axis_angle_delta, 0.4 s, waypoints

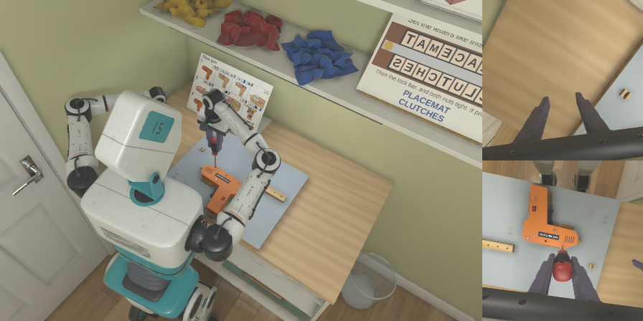R 483 -6 219, 0 0 -100, 12 99 0, 32. L 515 270 92, 0 0 -100, 53 -85 0, 55. Base. Camera -336 -453 1342, 56 22 -79, 42 -91 4

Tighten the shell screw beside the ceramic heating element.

right position: 0.0 0.0 -0.7; rotation: 0.01 0.00 -1.00 21.6; gripper: 2.2
left position: 0.0 0.0 0.0
base: 0.0 0.0 0.0
